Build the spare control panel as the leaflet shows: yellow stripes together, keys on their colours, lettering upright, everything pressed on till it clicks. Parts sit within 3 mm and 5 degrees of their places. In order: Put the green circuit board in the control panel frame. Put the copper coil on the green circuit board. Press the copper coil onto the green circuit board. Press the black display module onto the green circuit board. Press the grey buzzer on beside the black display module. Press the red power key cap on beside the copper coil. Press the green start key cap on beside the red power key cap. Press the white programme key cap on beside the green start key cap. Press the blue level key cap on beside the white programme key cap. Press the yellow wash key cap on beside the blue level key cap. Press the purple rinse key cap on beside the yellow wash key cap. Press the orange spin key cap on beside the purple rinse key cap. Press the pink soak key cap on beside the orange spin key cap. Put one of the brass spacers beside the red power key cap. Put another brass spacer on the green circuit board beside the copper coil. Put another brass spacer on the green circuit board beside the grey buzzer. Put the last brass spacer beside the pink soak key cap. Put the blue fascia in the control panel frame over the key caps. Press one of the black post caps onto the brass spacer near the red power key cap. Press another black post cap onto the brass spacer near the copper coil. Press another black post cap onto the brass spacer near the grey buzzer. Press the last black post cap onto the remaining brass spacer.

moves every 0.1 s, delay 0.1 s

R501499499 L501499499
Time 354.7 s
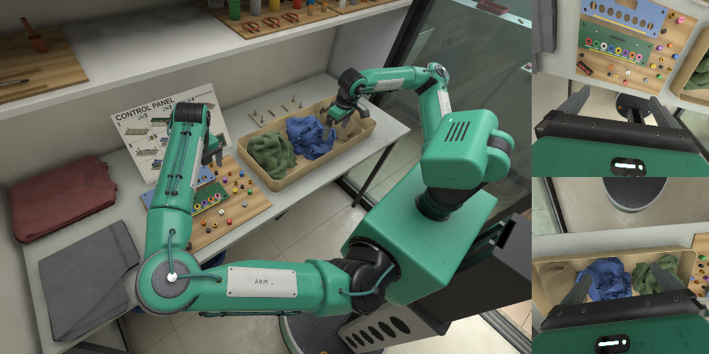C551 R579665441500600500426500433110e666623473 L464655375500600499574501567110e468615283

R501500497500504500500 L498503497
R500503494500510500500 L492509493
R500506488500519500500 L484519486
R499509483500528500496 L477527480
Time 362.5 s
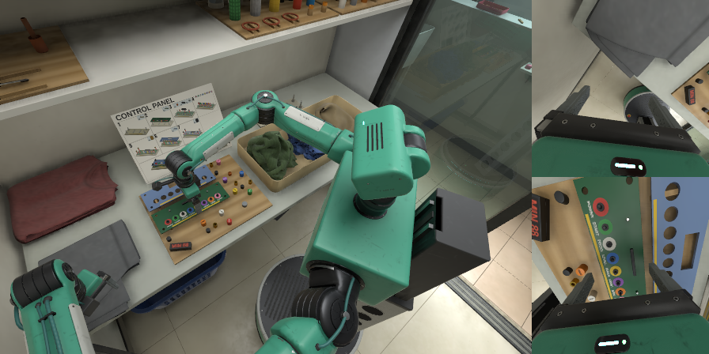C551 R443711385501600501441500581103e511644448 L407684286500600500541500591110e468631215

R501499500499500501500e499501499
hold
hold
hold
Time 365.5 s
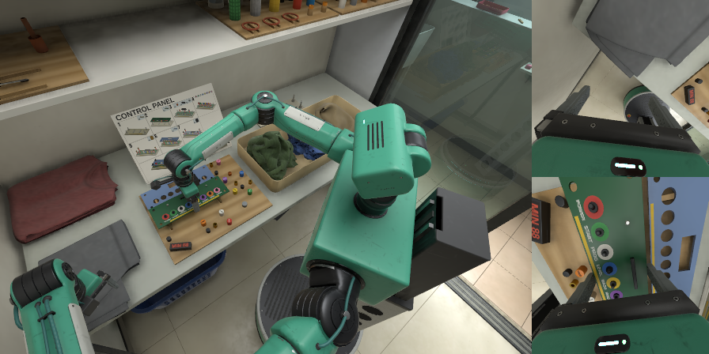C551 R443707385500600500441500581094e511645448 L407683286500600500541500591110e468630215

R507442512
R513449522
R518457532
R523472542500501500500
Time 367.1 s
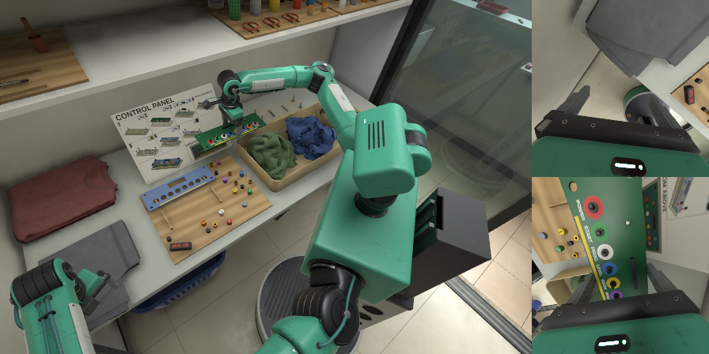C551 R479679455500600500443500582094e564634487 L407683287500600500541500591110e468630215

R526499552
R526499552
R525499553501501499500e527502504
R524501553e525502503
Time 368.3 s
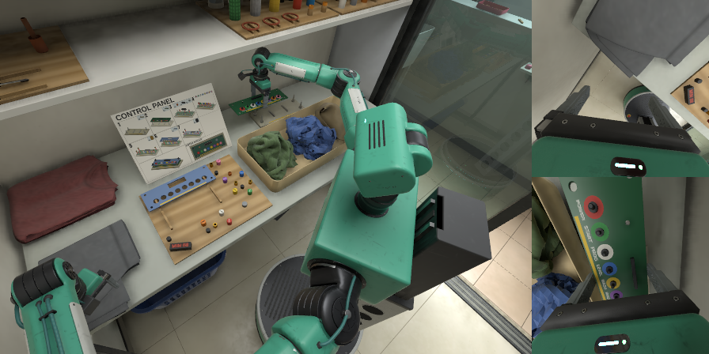C551 R506691522500600499445500583094e594643492 L407683287500600500541500591110e468630215

R515525548e491505500
R515525547e487505500
R513524544501501500500e482507500
R510521534e483506499
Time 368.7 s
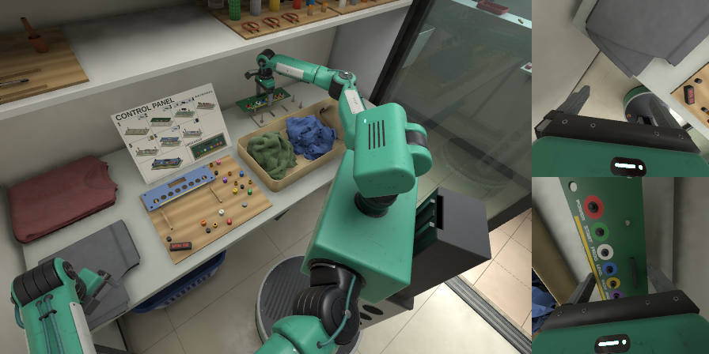C551 R512702542500600499445500583094e592645492 L407683287500600500541500591110e468630215

R506516522
R503507509
hold
hold
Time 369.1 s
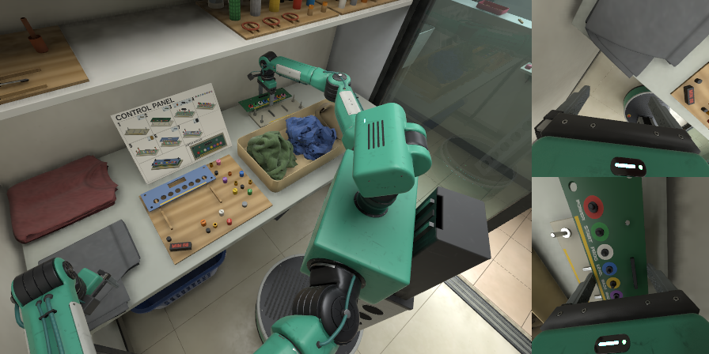C551 R514708550500600500445500584094e588647492 L407683287500600500541500591110e468630215

R500498499
hold
R503499498
R509498495
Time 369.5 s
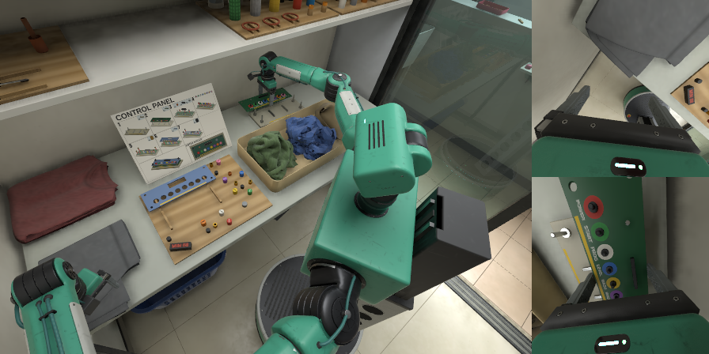C551 R514708550500600500445500584094e588647492 L407683287500600500541500591110e468630215

R519497492
R528497490
R532499488
R532501488
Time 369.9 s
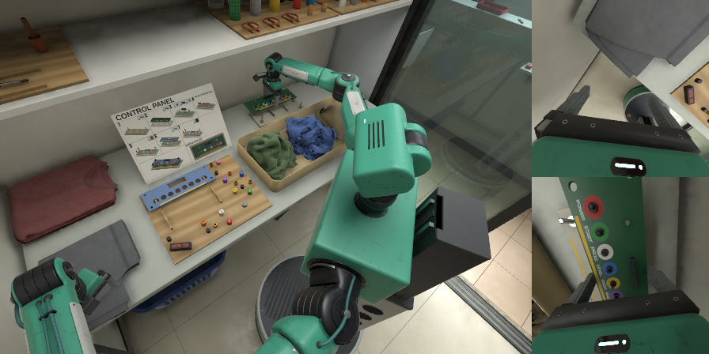C551 R523708547500600501446499584094e597647492 L407683287500600500541500591110e468630215

R526502490499500500500
R517504493
R508503496
R504501498
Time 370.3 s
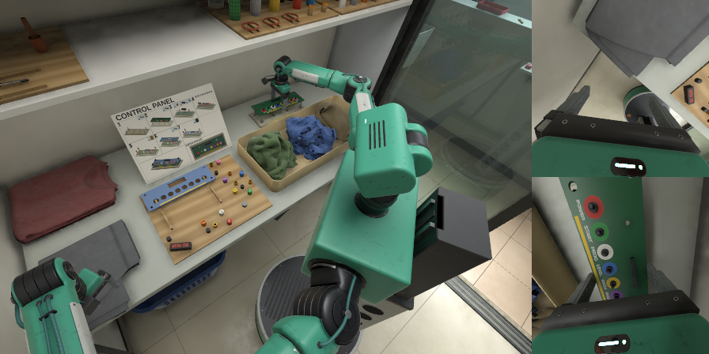C551 R532710544500600500445500584094e608648491 L407683287500600500541500591110e468630215

hold
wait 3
R500498499
R499498497
hold
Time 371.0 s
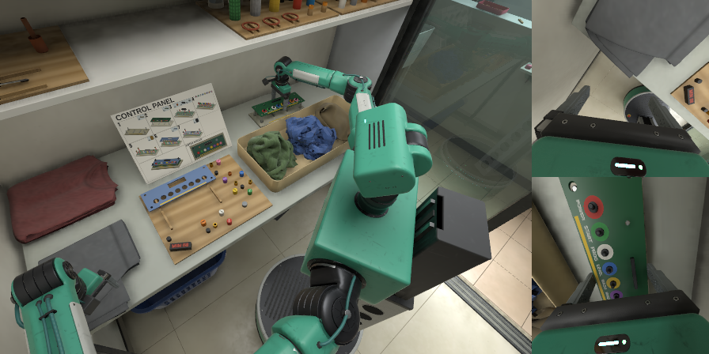C551 R532710544500600500446500584094e609648491 L407683287500600500541500591110e468630215

hold
hold
R501500499
R501503499
R501507499
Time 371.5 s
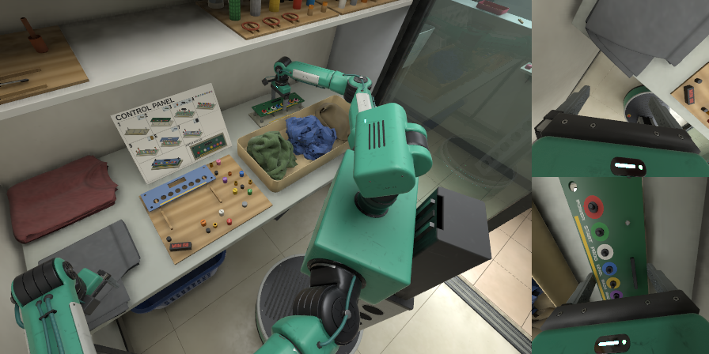C551 R532710544500600500445500584094e609649491 L407683287500600500541500591110e468630215

R501511499
R500517499
R500517499
R500513499
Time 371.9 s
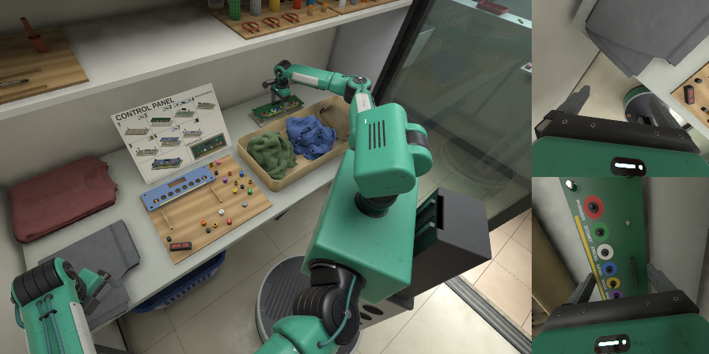C551 R532715544500600500445500584094e609650491 L407683287500600500541500591110e468630215

R500508499
R500503499
hold
hold
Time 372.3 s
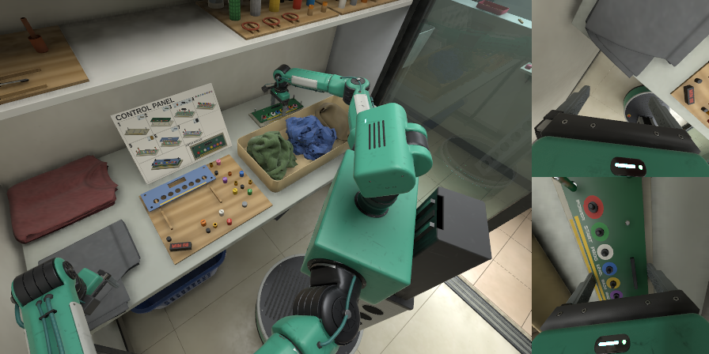C551 R532720544500600500445500584094e608651491 L407683287500600500541500591110e468630215

R501500498500500500510
hold
hold
hold
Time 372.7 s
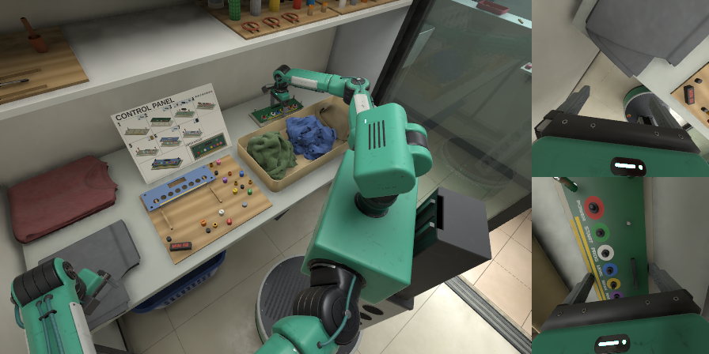C551 R532720544500600500445500584104e608651491 L407683287500600500541500591110e468630215

R501496500
R501486500
R500473499500500500496
R497460495
R491454490500500500488
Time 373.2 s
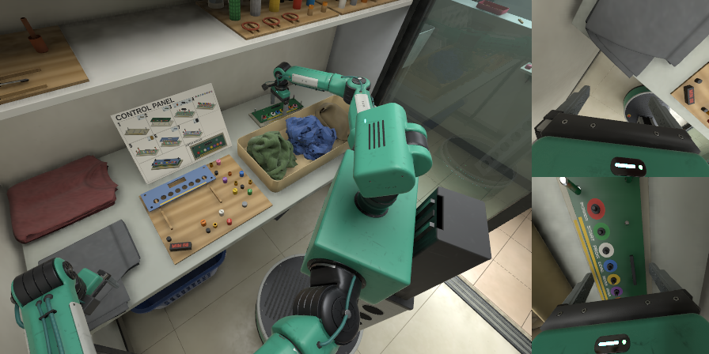C551 R532715544500600500445500584099e609650491 L407683287500600500541500591110e468630215

R479462478e492490500
R468476466500500500487e485492502
R461486459e481495502
R460490459500500500488e477496502
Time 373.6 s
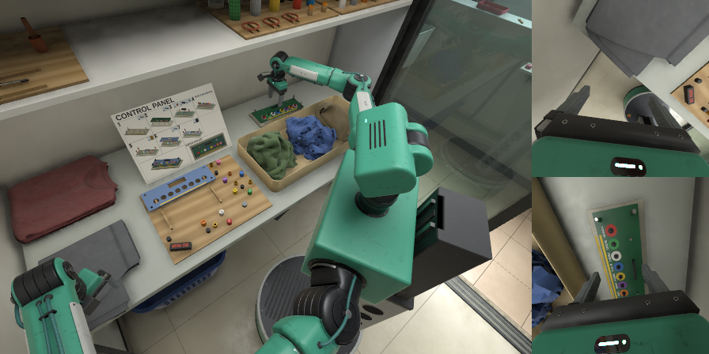C551 R524700536500600500445500584074e607646491 L407683287500600500541500591110e468630215

R460491459e474496502
R461491458500500500487e473495501
R461492457
R462493457500500500488
